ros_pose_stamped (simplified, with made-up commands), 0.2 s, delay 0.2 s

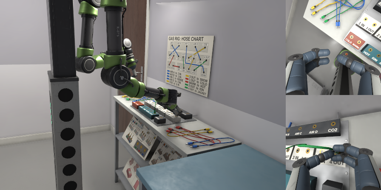R 525 -38 907, 65 27 -71, 15 -96 -23, 0, tips 0 -7 127, 12 7 129, -12 1 126. L 355 340 1062, 1 30 -95, 46 -85 -26, 16, tips 0 17 129, 12 -16 131, -12 -16 131. Base. Camera -216 -1118 1334, 41 88 -24, 91 -42 3
right_pose: {position: {x: 0.5248, y: -0.0385, z: 0.9071}, orientation: {x: -0.925, y: -0.028, z: -0.354, w: 0.137}}
right_gripper: {position: 0.0000}
right_thumb: {thumb_x: 0.0000, thumb_y: -0.0068, thumb_z: 0.1269}
right_index: {index_x: 0.0115, index_y: 0.0074, index_z: 0.1292}
right_middle: {middle_x: -0.0115, middle_y: 0.0006, middle_z: 0.1255}
left_pose: {position: {x: 0.3547, y: 0.3403, z: 1.0621}, orientation: {x: -0.960, y: -0.235, z: -0.039, w: 0.147}}
left_gripper: {position: 0.0156}
left_thumb: {thumb_x: 0.0000, thumb_y: 0.0168, thumb_z: 0.1294}
left_index: {index_x: 0.0115, index_y: -0.0159, index_z: 0.1307}
left_middle: {middle_x: -0.0115, middle_y: -0.0159, middle_z: 0.1307}
base: {forward: 0.0000, left: 0.0000, turn_left: 0.000}

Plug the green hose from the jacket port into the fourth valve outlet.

right_pose: {position: {x: 0.5231, y: -0.0419, z: 0.8966}, orientation: {x: -0.927, y: -0.028, z: -0.350, w: 0.135}}
right_thumb: {thumb_x: 0.0000, thumb_y: 0.0097, thumb_z: 0.1147}
right_index: {index_x: 0.0115, index_y: -0.0066, index_z: 0.1215}
right_middle: {middle_x: -0.0115, middle_y: -0.0040, middle_z: 0.1223}
left_pose: {position: {x: 0.3559, y: 0.3397, z: 1.0620}, orientation: {x: -0.960, y: -0.235, z: -0.038, w: 0.148}}
left_gripper: {position: 0.0160}
left_thumb: {thumb_x: 0.0000, thumb_y: 0.0170, thumb_z: 0.1295}
left_index: {index_x: 0.0115, index_y: -0.0161, index_z: 0.1305}
left_middle: {middle_x: -0.0115, middle_y: -0.0161, middle_z: 0.1305}
base: {forward: 0.0000, left: -0.0001, turn_left: 0.000}
